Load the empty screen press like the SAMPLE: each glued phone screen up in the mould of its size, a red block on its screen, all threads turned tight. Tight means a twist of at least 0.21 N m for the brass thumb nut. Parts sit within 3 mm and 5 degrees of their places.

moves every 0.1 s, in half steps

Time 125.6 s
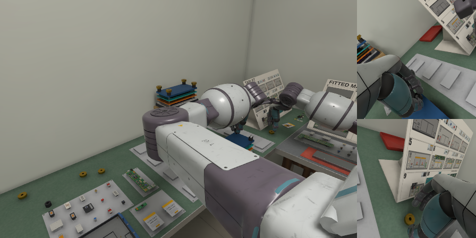C526 R626639512500600499517500598044t521526653i533590654m509590654e701607404 L566627478501600506526506404007t521458653i534430654m509430654e489566367

L500518500
hold
hold
hold
L500506500
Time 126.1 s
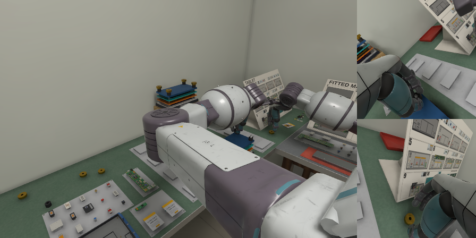C526 R626639511501600500517500598044t521526653i533590654m509590654e701607404 L566628478500600507526506404007t521458653i534430654m509430654e489567367

L500492500
L500470500
L499466498
L494468496
L487476496
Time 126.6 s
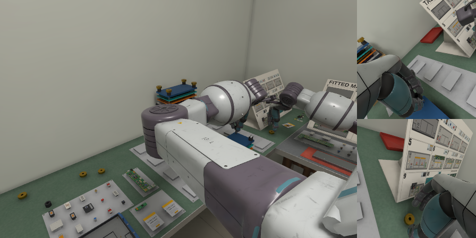C526 R626639511500600500517500598044t521526653i533590654m509590654e701607404 L566623478501600507526506404007t520458653i534430654m509430654e488564367

L480486497
L480494497
L487498496
L495500498
hold
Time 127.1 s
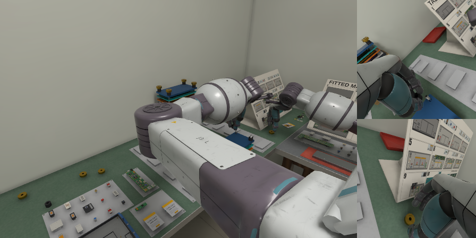C526 R626639512500600499517500598044t521526653i533590654m509590654e701607404 L562620476501600506526506404007t520458653i534430654m509430654e485562365

hold
L511502504e508510503
L519504506502502499500
L521510505
L515514504503500501500
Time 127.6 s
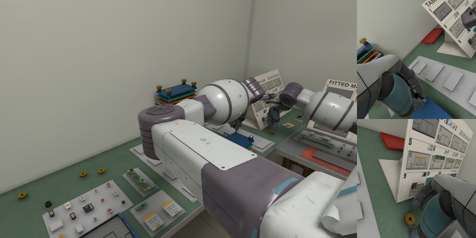C526 R626639512501600499517500598044t521526653i533590654m509590654e701607404 L564621478501600507525506403007t520458653i534430654m509430654e487564366

L510516502
L504516500
L500518500
L500522500t502485495i498511496
L500524500
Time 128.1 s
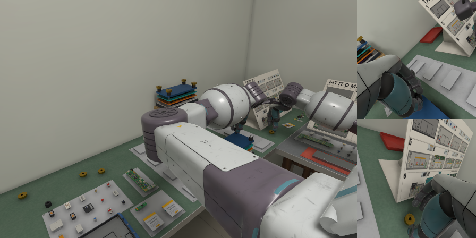C526 R626639512500600499517500598044t521526653i533590654m509590654e701607404 L566626478501600508525507404007t520458653i534430654m509430654e489567367

L500524500
L500516500
hold
hold
hold
Lt501492498i499505498m500504498
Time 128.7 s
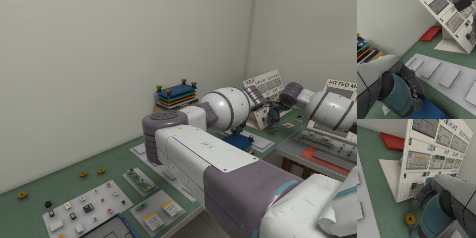C526 R626639511500600500517500598044t521526653i533590654m509590654e701607404 L566629478501600508525507403007t520458653i534430654m509430654e489568366

Lt501500500i500501500m500501500
L500502500t500501500i500499500m500499500
hold
Lt500501500i499499500m500499500
L500500500t500502500m500499500
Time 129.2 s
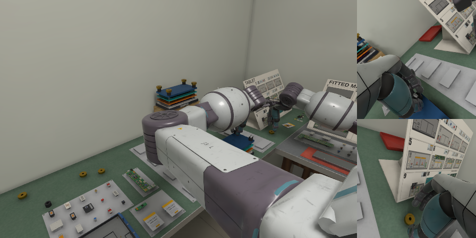C526 R626639511500600499517500598044t521526653i533590654m509590654e701607404 L566629478501600508525507403011t521459653i534428655m509428654e489568366

L500490500t500506500i500495499m500495499
L500478500t500511500i500489499m500488499
L498460501500498500500t501511500i500487500m500486500
L495450498500494500500t501505501i500492501m500491501
L474456488500488500500m500497501
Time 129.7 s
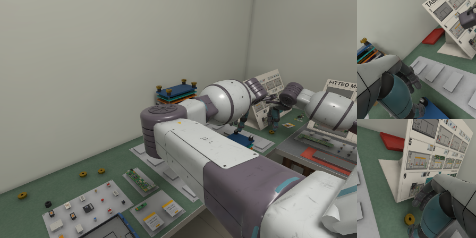C526 R626639512500600499517500598044t521526653i533590654m509590654e701607404 L565620477500600508528507404036t521471653i534415655m509414654e488564367

L447474480497484499500t500498500
L418484472497480499500m500501500
L401490465499478498500e436500458
L393496462500478500500e434504453
L393500460498480501500e435502452
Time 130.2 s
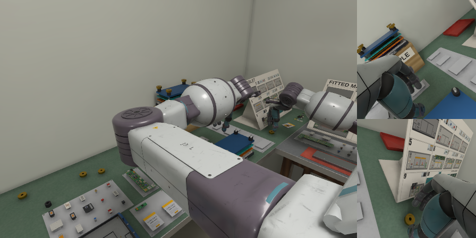C526 R626639512500600500517500598044t521526653i533590654m509590654e701607404 L542617469500600508545507411034t521469653i534415655m509415654e474562358

L394502459497480499500e440500452
L395504457497480499500e440500447
L395506457497480499500e443500446
R500500500500500500500 L395508457497478499500e446502447
L395510457497478499500e451502447
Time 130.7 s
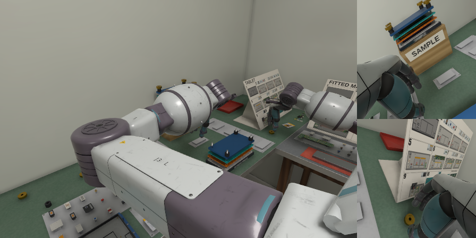C526 R626639512500600500517500598044t521526653i533590654m509590654e701607404 L517618459500600507560505420034t521469653i534415655m509415654e458562344

L397512456498478501500e451504444
L395510457498478501500e456502444
L396514454497478499500e459506445
L396514454497476499500
L398518453497476499500
